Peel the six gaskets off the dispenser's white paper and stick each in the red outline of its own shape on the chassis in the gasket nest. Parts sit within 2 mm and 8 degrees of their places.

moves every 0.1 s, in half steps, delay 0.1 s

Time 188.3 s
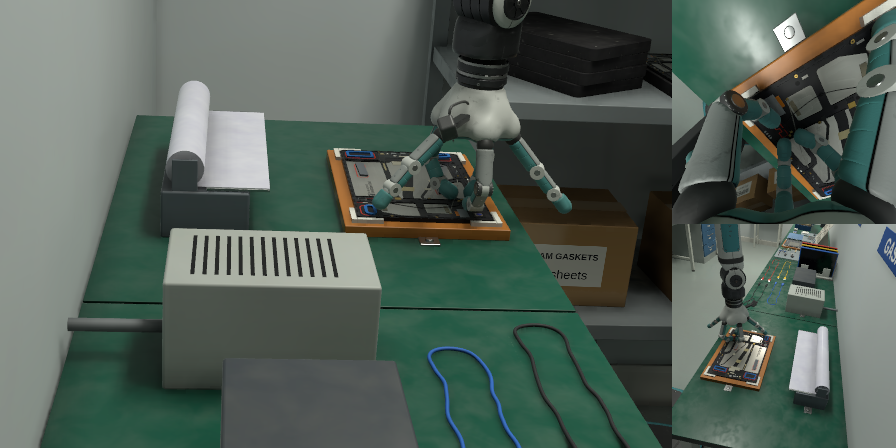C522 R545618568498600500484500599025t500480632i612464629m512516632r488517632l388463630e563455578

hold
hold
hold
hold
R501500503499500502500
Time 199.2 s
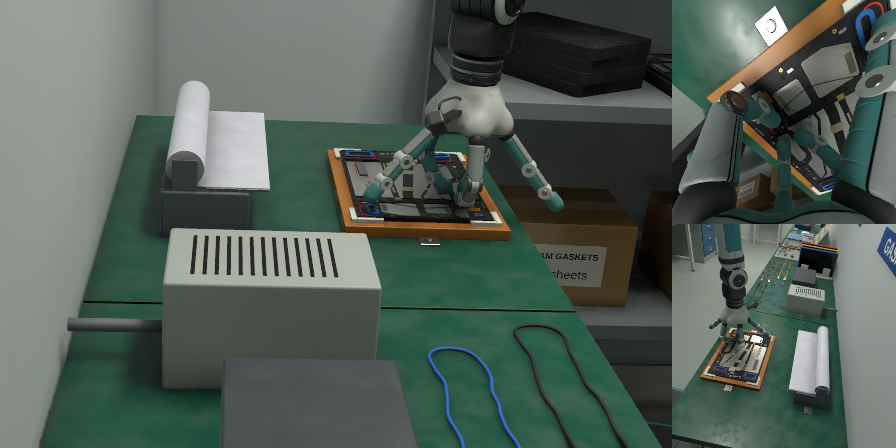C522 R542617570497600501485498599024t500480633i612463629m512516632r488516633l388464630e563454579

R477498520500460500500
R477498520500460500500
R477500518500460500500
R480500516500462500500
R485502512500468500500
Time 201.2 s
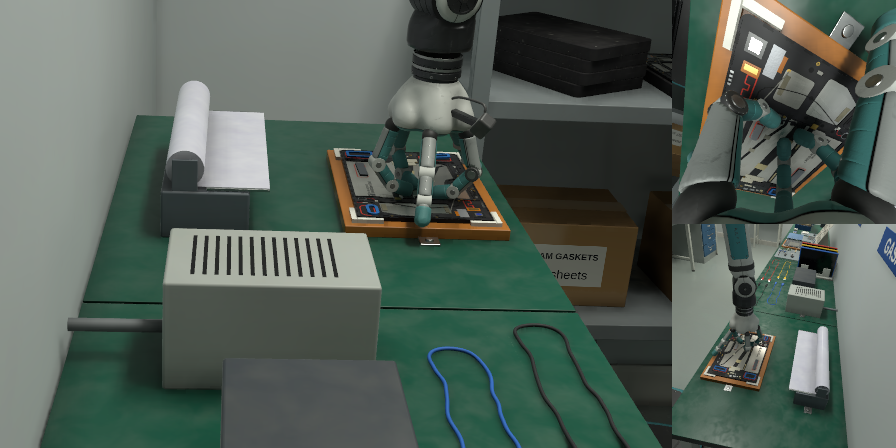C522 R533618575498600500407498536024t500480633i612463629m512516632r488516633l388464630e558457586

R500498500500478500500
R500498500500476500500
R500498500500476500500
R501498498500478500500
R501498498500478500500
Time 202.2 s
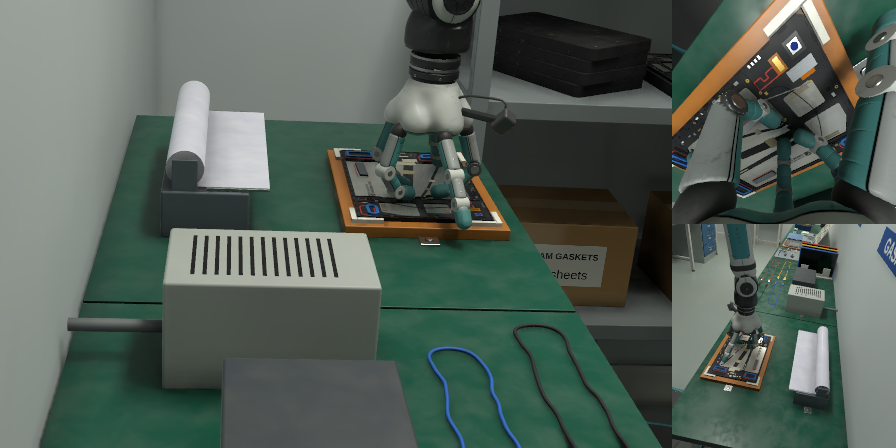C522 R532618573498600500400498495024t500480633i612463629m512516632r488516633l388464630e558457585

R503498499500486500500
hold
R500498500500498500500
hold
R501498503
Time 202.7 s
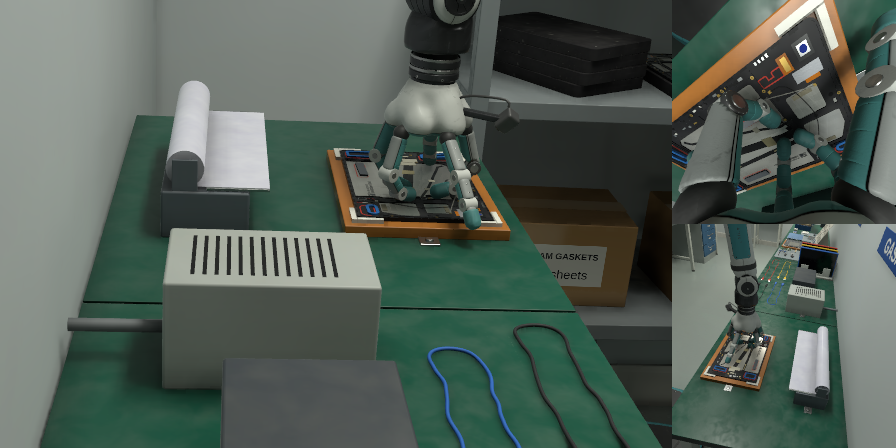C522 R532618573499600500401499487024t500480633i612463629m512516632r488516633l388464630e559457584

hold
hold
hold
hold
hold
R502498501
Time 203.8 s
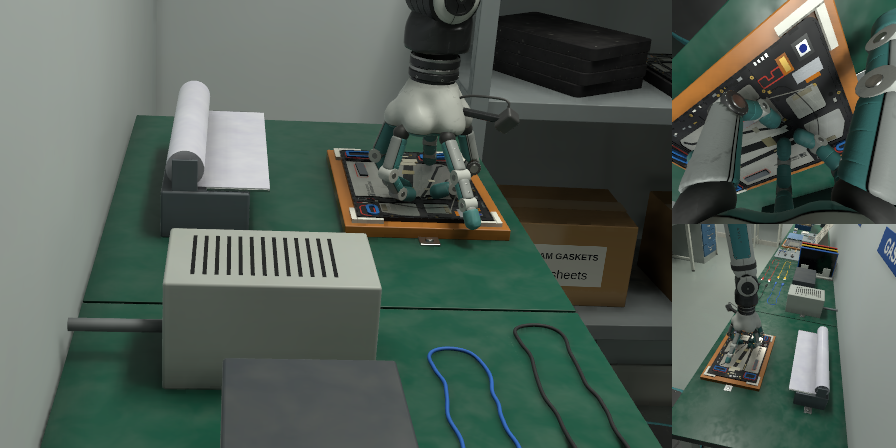C522 R532618573498600500401498487024t500480633i612463629m512516632r488516633l388464630e559457584

R503498503500516500500
R503500505500520500500
R503498505498520499500
R503496505498520499500
R503496503500520500500
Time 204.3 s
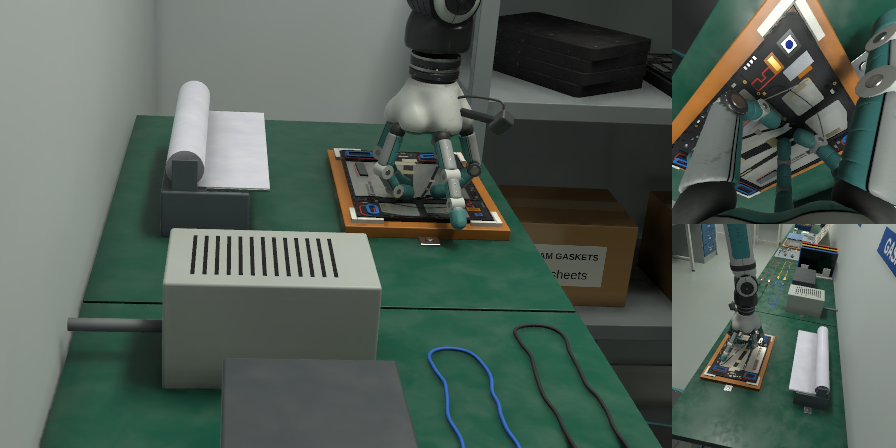C522 R532618573498600500400498504024t500480633i612463629m512516632r488516633l388464630e559457585

R503496503500520500500
R503496503500522500500
R503496505500522500500
R503496505500520500500
R503496505500516500500
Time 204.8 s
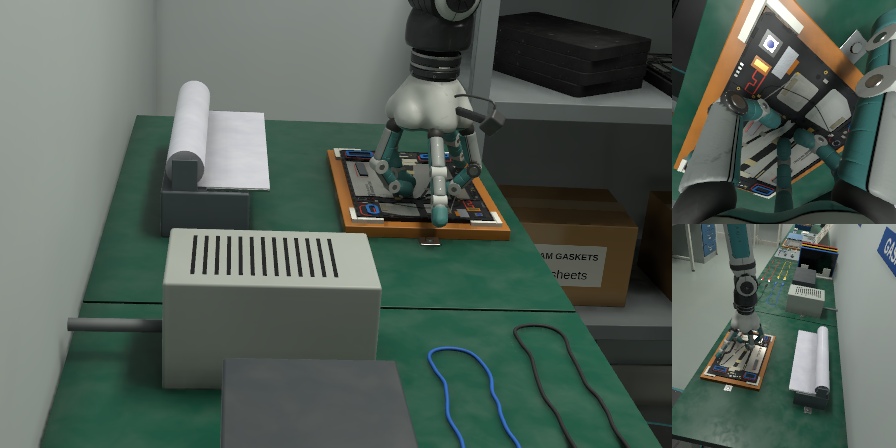C522 R532617574498600500403498523024t500480633i612463629m512516632r488516633l388464630e559457585

R503496503500512500500
R503496503500508500500
hold
R502498501
hold
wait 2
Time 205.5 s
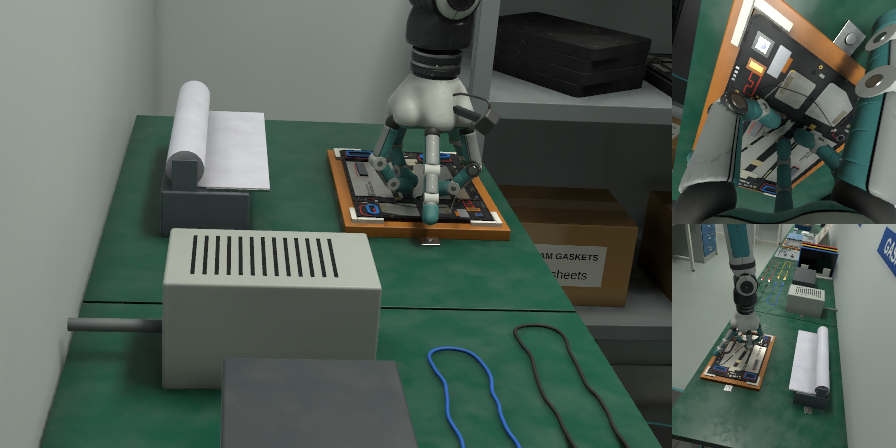C522 R533617574499600501405498531024t500480633i612463629m512516632r488516633l388464630e559456585

R501498503
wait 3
R496498505502502501500t500504500m498497500r502497500l499500499
R491498508502504501500t500503499m499498499r502498499
R490500509502506501500t500509494i496501504m495493495r505493495l501500501
R493502508502504501500t500501500i501500500m499499500r501498500l498499498
R496502505502502501500t500504498i498501501m497497498r502497498l499499499
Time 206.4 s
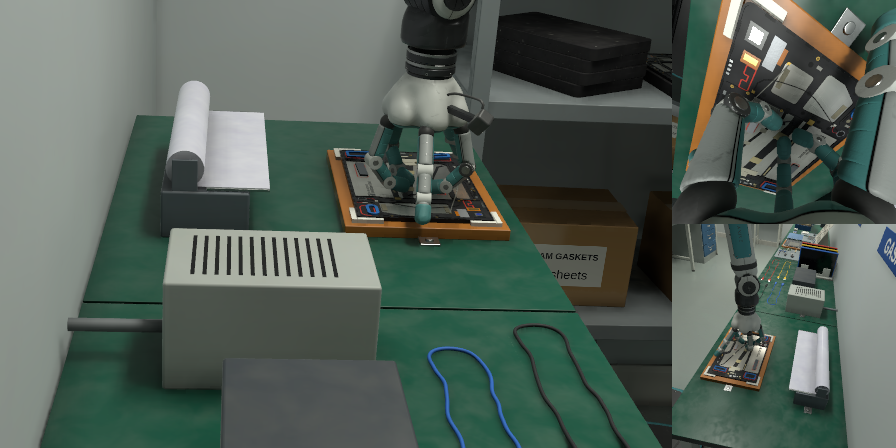C522 R531617576498600502406498534017t500484631i612463630m510513631r490513631l389464631e558457586

R499502502t500497503i502500498m501502502r499502502l498499498
Rm501501502
hold
Rr499501501
hold
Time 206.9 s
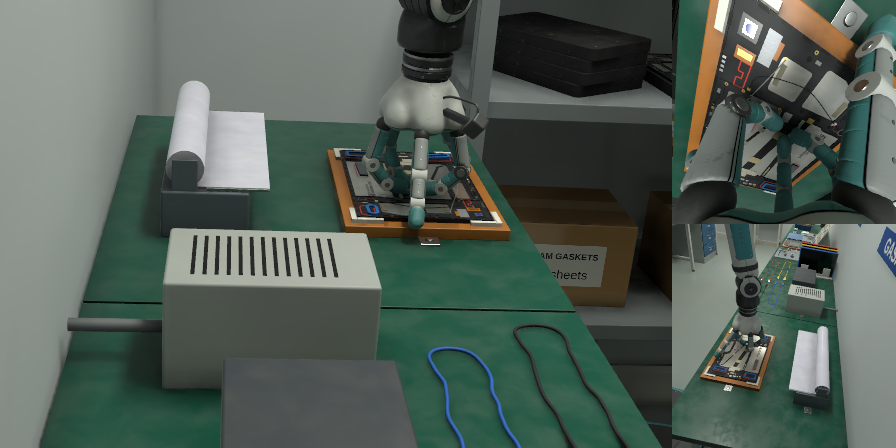C522 R530618576498600503406497534016t500484632i610465632m509513632r491513632l388463630e558458586

hold
hold
Ri504499496
R502498501500496500500
R503498499500490500500
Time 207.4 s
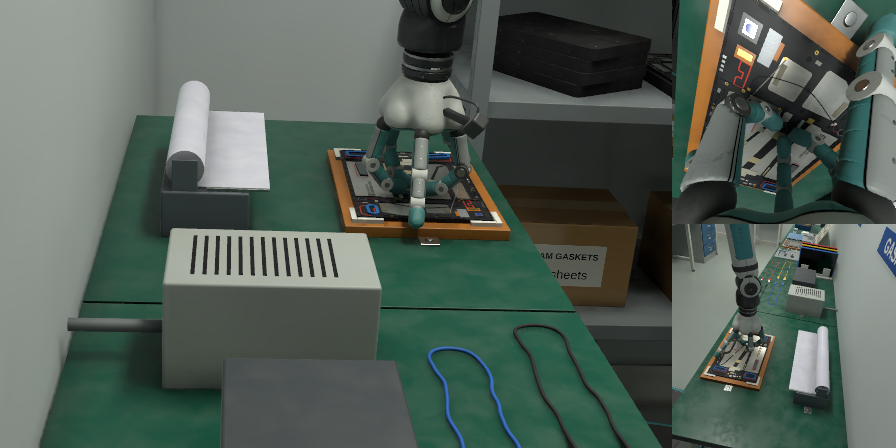C522 R530618576498600503406497534016t500484632i611464631m509513633r490513632l388463630e558457586

R502498494500484500500
R502498494500482500500
R502498494500480500500
R501498496500480500500
R501498496500482500500
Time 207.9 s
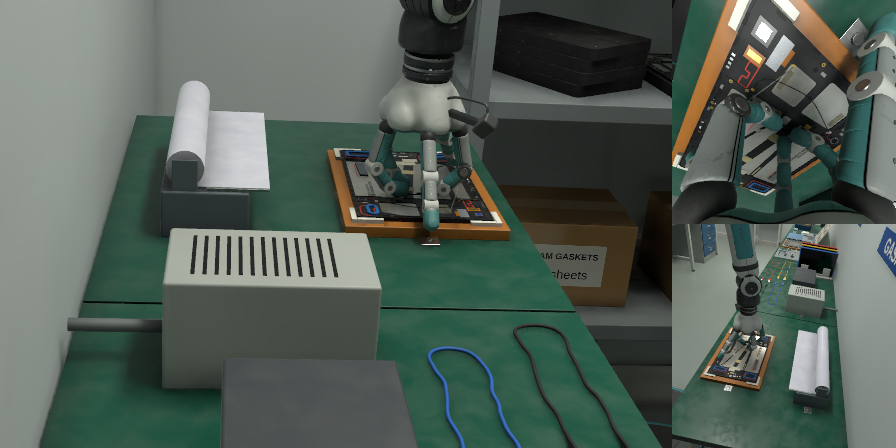C522 R530618574498600503402498519016t500484632i611464631m509513633r490513632l388463630e558458585

R502498494500482500500
R502498494500480500500
R501498496500480500500
R501498496500480500500
R501498498499480502500
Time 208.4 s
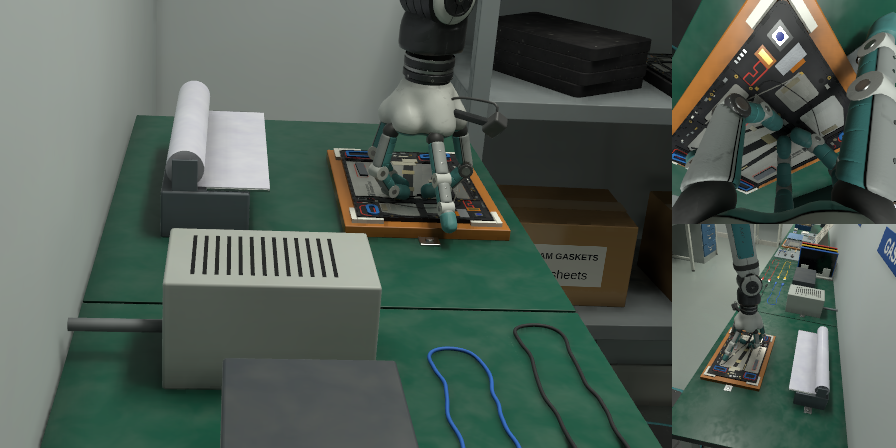C522 R530618573498600503400498501016t500484632i611464631m509513633r490513632l388463630e559458584

R501498498499480502500
R501498498500482500500
R501498496500482500500
R503498499500480500500
R503498499500480500500
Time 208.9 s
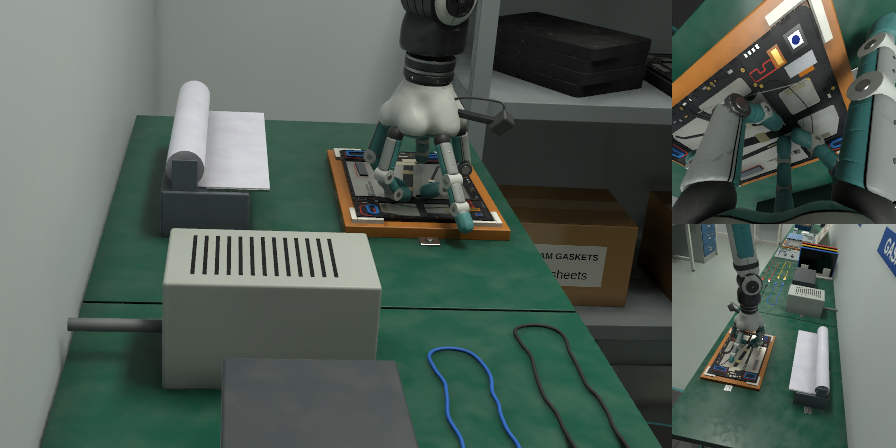C522 R530618572497600502402497483016t500484632i611464631m509513633r490513632l388463630e559458583

R502498501500480500500
R500498500500480500500
R502498501500482500500
R503498499500482500500
R503498499500480500500
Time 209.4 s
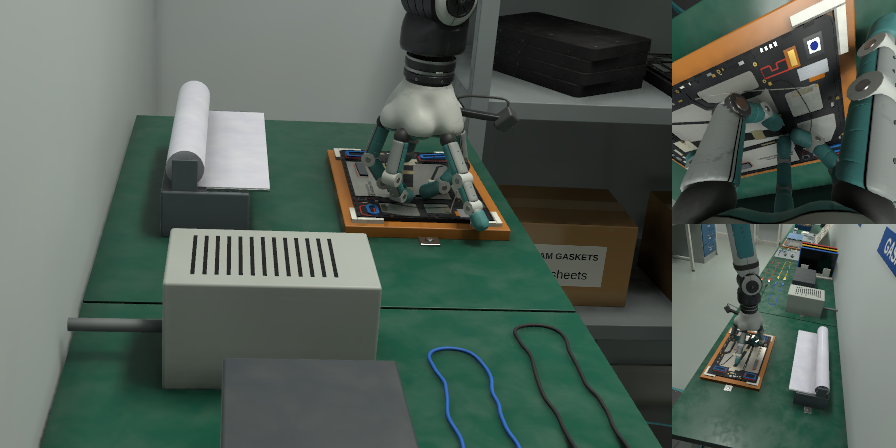C522 R530618571497600502406498465016t500484632i611464631m509513633r490513632l388463630e559458583

R501498498499480502500
R502498501499482502500
R502498501500482500500
R502498501500480500500t500500501
R502498501500480500500
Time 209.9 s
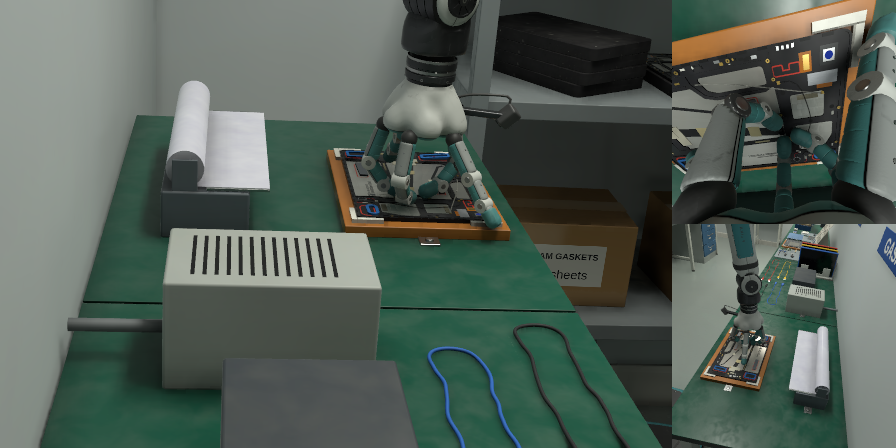C522 R530618571496600501414497449016t500484632i611464631m509513633r490513632l388463630e559458583

R503498499500480500500
R503498499500482500500i501499498
R502498501500482500500i501498498
R504498501500486500500i502498498
R501500503500490500500t500501499
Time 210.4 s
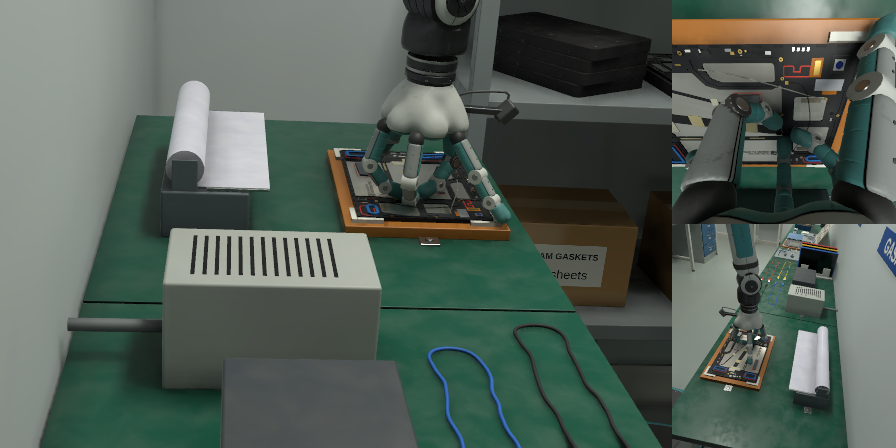C522 R530618570497600500424498435016t500484633i611465631m509513633r490513632l388463630e559458583

R501500503i502498497
R502498501499498502500
Ri501500499
hold
R501498503i502500498
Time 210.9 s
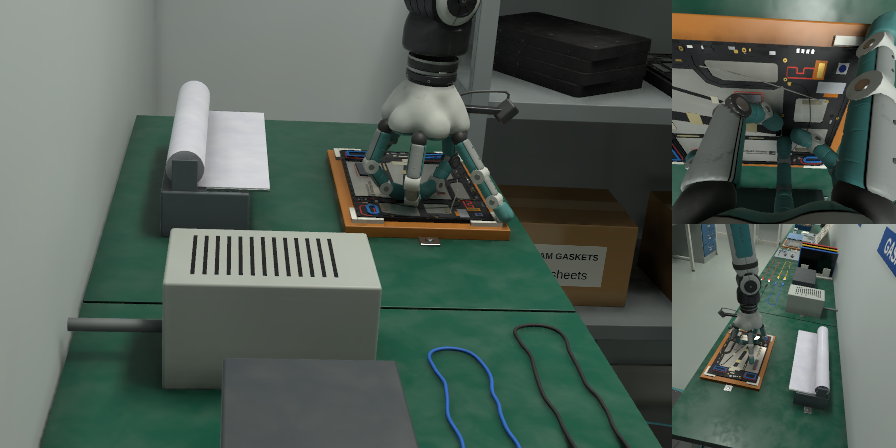C522 R530618570496600500427497432016t500484633i611464631m509513633r490513632l388463630e559458583

Ri502500498
hold
Ri503499497
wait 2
Rt500496500i503499497m502503500r498503501
Rt500492500m503505500r497505501
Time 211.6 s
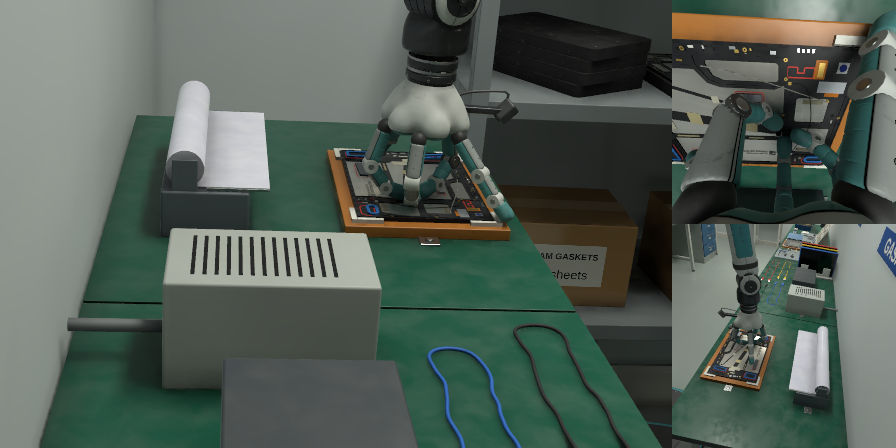C522 R530618570496600500427497432016t500484633i612464630m509513633r490513632l388463630e559458583

Rt500492499i502500498r497504500
Rt500494499m502503500
hold
Ri502499498
Rt500500501i501499498
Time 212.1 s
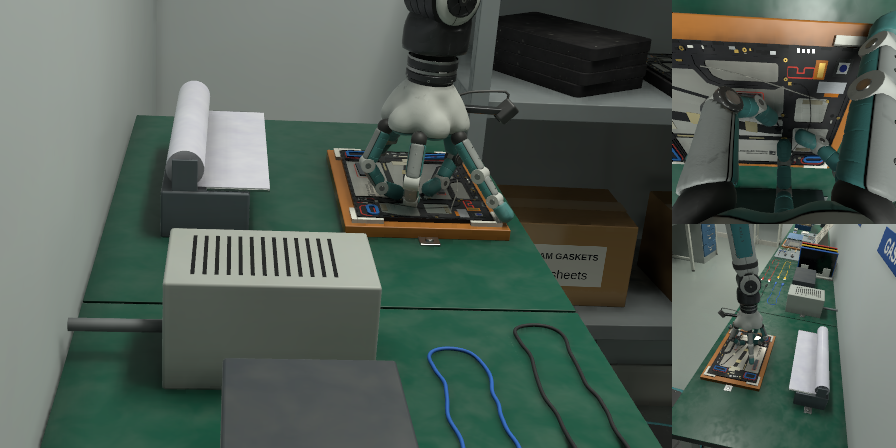C522 R530618570496600500427497432029t500475632i612464630m512518633r487517632l388463630e559458583

Rt500501501i502499498
hold
R502494501t500502500i502500499
R502492501t500502500i501500499
Rt500502500
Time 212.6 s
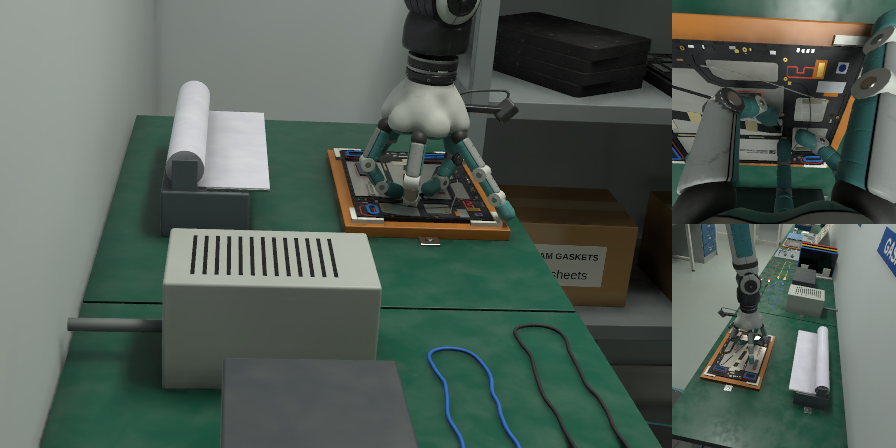C522 R530618570496600500427497432029t500476633i613464630m513518633r487518632l388463630e559457583

hold
Rt500501500
Rt500501500
hold
Rt500501500
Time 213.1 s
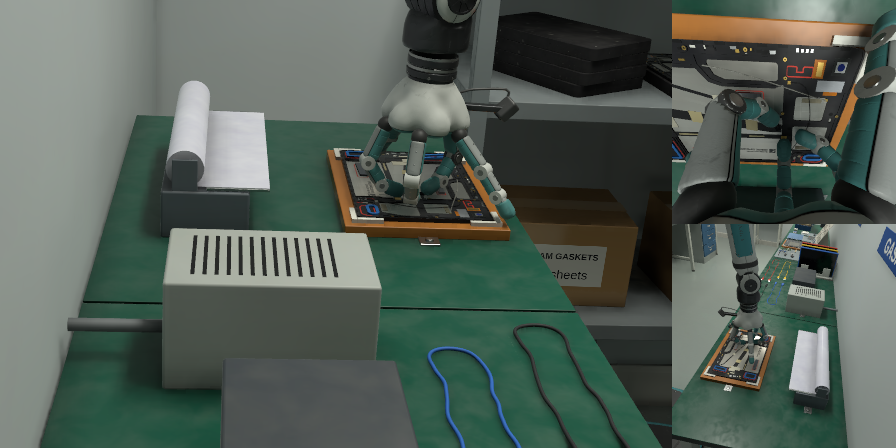C522 R530617570496600500427497432028t500478633i613464629m513518633r487518632l388463630e560457583

R501498503
hold
hold
hold
R502498501500508500500
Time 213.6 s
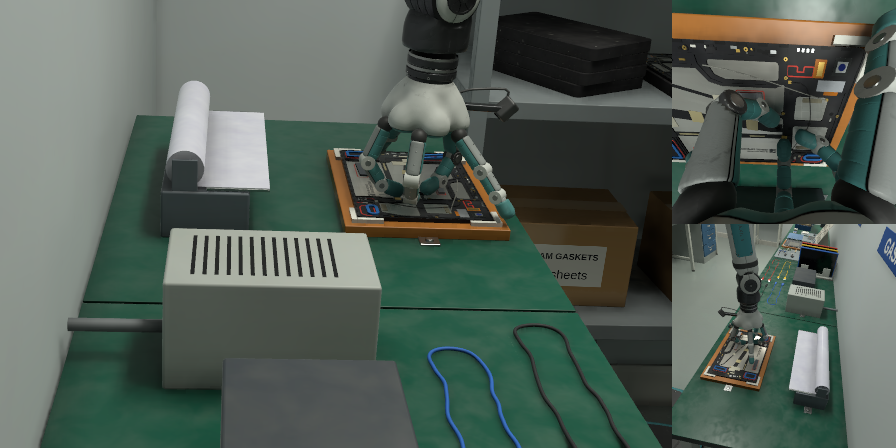C522 R530617570496600500427497432027t500479633i613464629m513518633r487518632l388463630e559457583

R500496500498518499500
R500496500498526499500
R500496500498528499500
R500496500498528499500
R500496500500530500500t500499500
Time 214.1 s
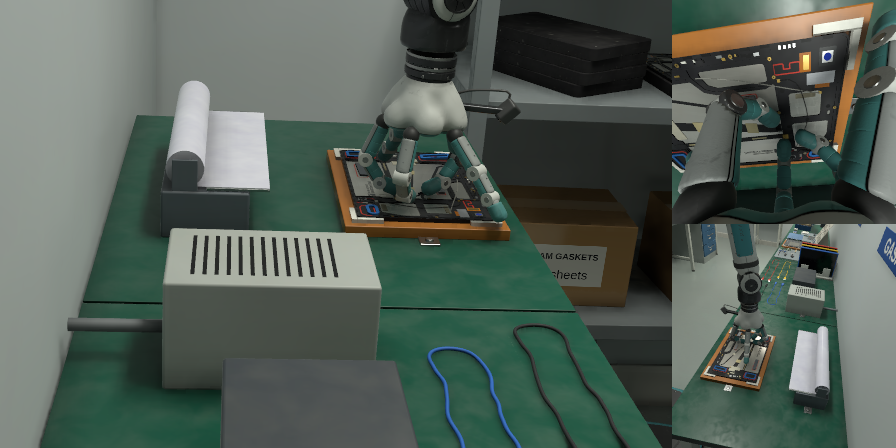C522 R530617570497600500415497448027t500479633i613464629m513518633r487518632l388463630e559457583

R500496500500530500500
R500496500498528499500
R498496499498528499500
R498496499498528499500
R500498500498524499500
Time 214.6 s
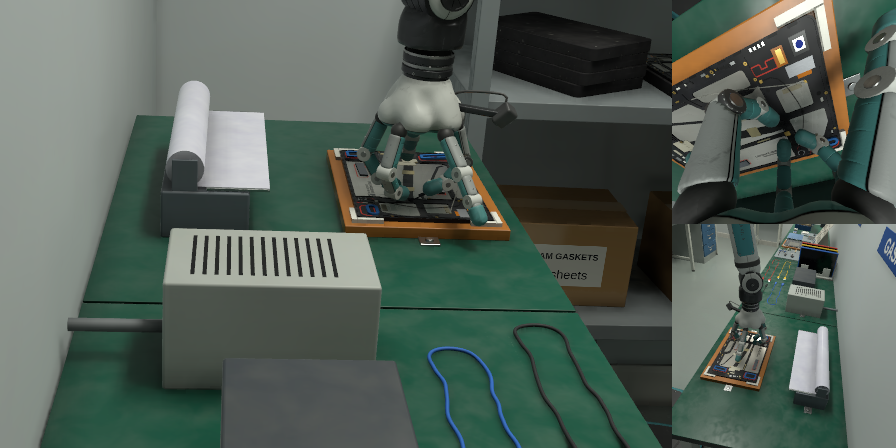C522 R529616569497600500404497473028t500478633i613464629m513518633r487518632l388463630e560457583

R499498502500520500500
R501498503500514500500
R502498501500508500500
hold
hold
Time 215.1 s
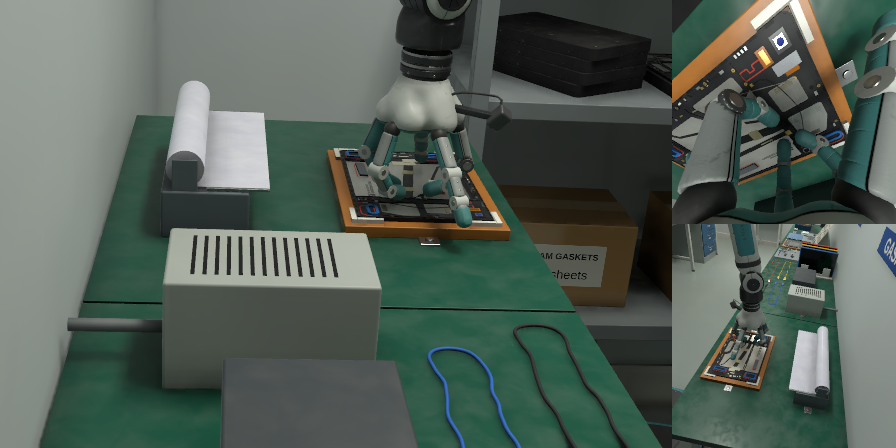C522 R529616569498600500401498487028t500478633i613464629m513518633r487518632l388463630e559457583

hold
hold
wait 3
R516498503
R528498503
R539498503497500501500
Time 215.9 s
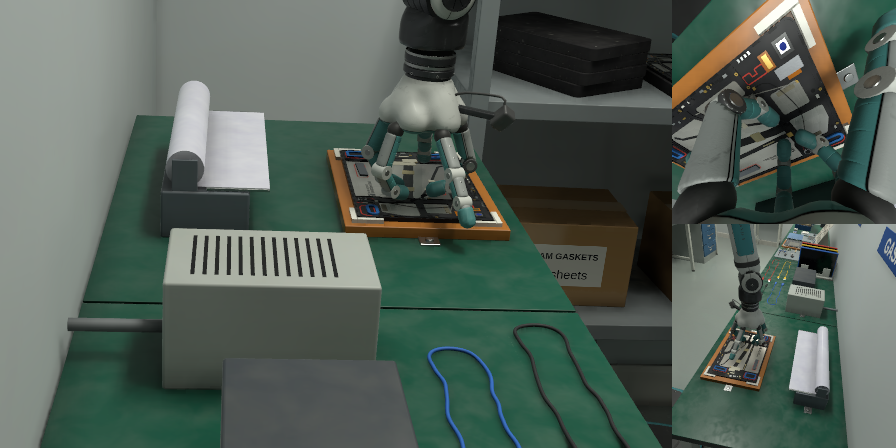C522 R531616569498600500401498486028t500478633i613464629m513518633r487518632l388463630e560457583

R543500504
R543500504500504500500
R543498504500510500500
R539498503500516500500
R535500503500520500500
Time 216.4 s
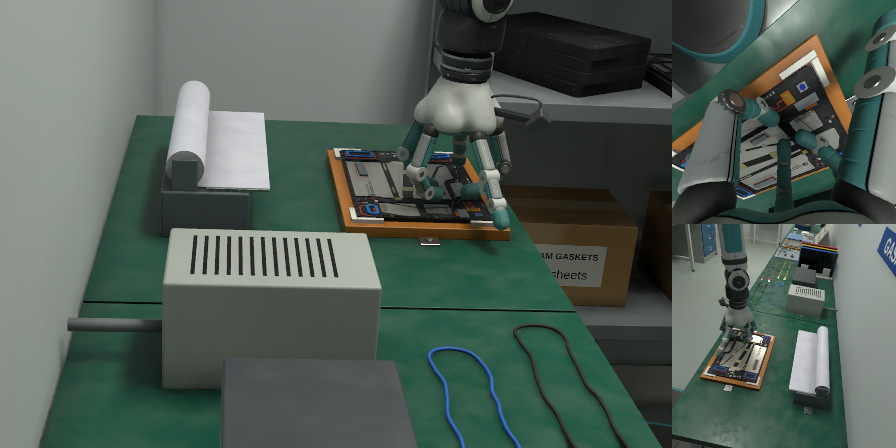C522 R542617570497600499400497491028t500478633i613464629m513518633r487518632l388463630e562454581

R525500502498524499500
R515498501498528499500
R508498501500530500500
R508498501500530500500
R508498501500530500500
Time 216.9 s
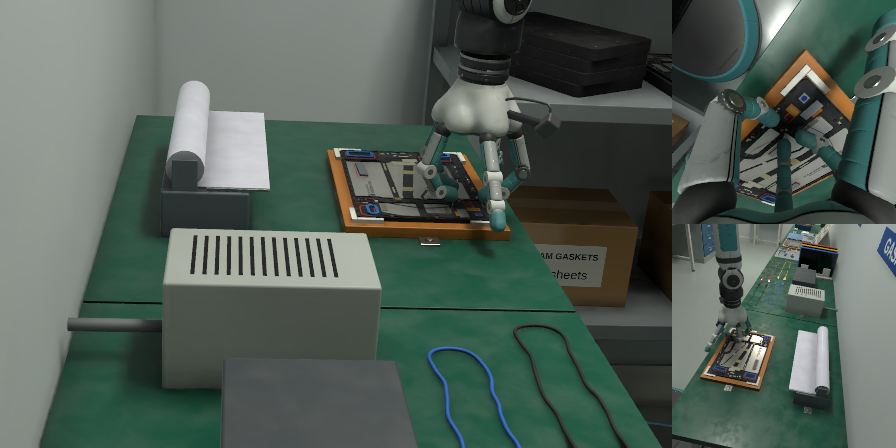C522 R546617570497600499401498516028t500478633i613464629m513518633r487518632l388463630e563454579

R506498500499530502500
R504500499499530502500
R504500499500530500500
R503498499502530501500
R503498499501530503500
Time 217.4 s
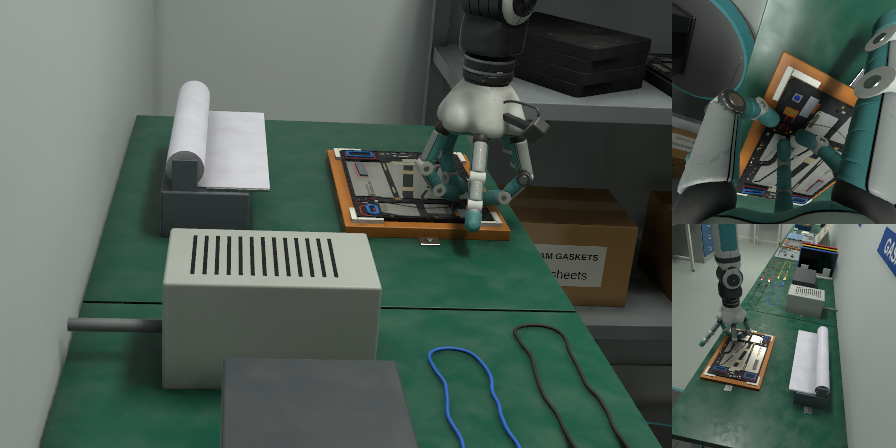C522 R547617569498600500410498543028t500478633i613464629m513518633r487518632l388463630e563454578

R504498499499530502500
R506498502499530502500
R502498501499530502500
R503500499500530500500
R503500499500530500500
